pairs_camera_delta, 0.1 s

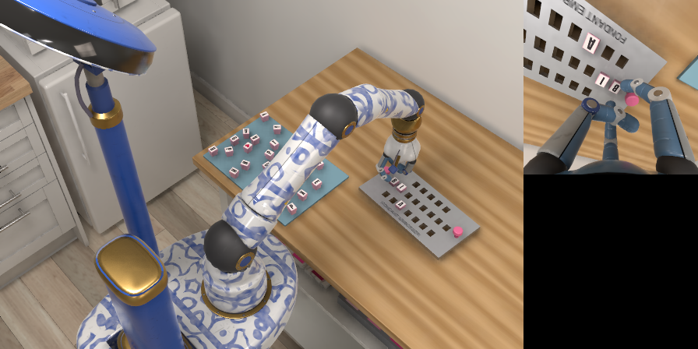R 358 3 1883, 4 67 74, -61 -57 55, 36, tips 0 29 102, 21 12 147, -22 12 147. Base. Camera 1513, -5 -64 -76

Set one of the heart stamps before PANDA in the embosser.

position x=-8 y=-8 z=-9 rotation rx=+0.0 ry=+0.8 rz=+1.0 grip=+1 thumb thumb_x=+0 thumb_y=-1 thumb_z=-1 index index_x=+1 index_y=+1 index_z=+0 middle middle_x=+0 middle_y=+0 middle_z=+0 | base forward=+0 left=+0 turn_left=+0.0
